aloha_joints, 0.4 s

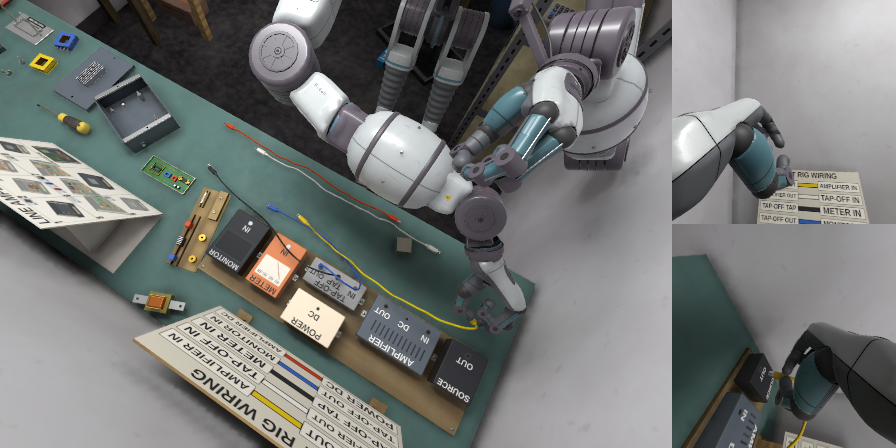R joints 84 9 -88 84 23 -47 4, 785 257 955, 68 -11 -73, 22 97 6, 0, tips 24 45 133, 27 70 136, 9 56 78. L joints 50 29 -23 134 10 -64 62, 688 70 1310, 68 -51 -52, -69 -21 -70, 5, tips 24 -40 133, 27 -77 135, 8 -54 93. Torso joints 529. Base. Camera 908 -16 1650, -32 -9 -94, -33 94 3
[0.872, 0.504, -0.405, 2.334, 0.174, -1.119, 1.079, 0.04, 0.024, -0.040, 0.133, 0.027, -0.077, 0.135, 0.008, -0.054, 0.093, 1.458, 0.160, -1.530, 1.468, 0.396, -0.814, 0.070, 0.00, 0.024, 0.045, 0.133, 0.027, 0.070, 0.136, 0.009, 0.056, 0.078, 0.529, 0.000, 0.000, 0.000]

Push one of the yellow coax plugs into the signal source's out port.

[0.872, 0.504, -0.405, 2.334, 0.175, -1.118, 1.079, 0.04, 0.024, -0.039, 0.134, 0.026, -0.077, 0.135, 0.009, -0.054, 0.093, 1.535, 0.050, -1.642, 1.257, 0.497, -0.659, -0.172, 0.00, 0.025, 0.056, 0.127, 0.029, 0.059, 0.129, 0.009, 0.055, 0.079, 0.529, 0.000, 0.000, 0.000]
